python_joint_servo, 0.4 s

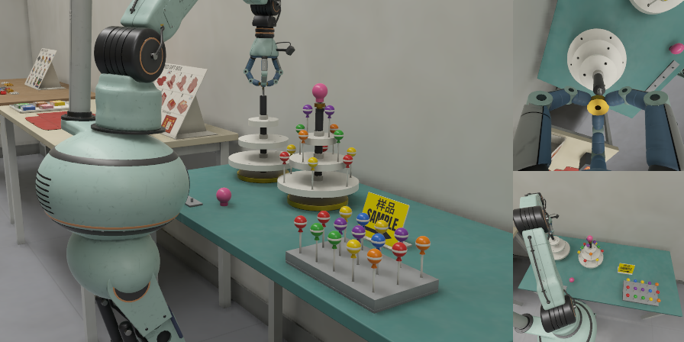R joints -29 42 68 -2 67 -150, 530 300 290, -4 0 -100, -100 1 4, 24, tips 0 -21 132, 17 9 131, -17 9 131. Torso joints 313. Base. Camera -503 -1315 499, 51 82 -24, 85 -53 0
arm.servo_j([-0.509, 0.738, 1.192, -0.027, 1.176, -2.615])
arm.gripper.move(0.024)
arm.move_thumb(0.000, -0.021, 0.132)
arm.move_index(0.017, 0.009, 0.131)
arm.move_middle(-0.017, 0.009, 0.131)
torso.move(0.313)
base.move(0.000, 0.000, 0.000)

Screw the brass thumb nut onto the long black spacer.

arm.servo_j([-0.505, 0.730, 1.200, -0.027, 1.175, -2.619])
arm.gripper.move(0.009)
arm.move_thumb(0.000, -0.016, 0.130)
arm.move_index(0.011, 0.006, 0.128)
arm.move_middle(-0.010, 0.005, 0.126)
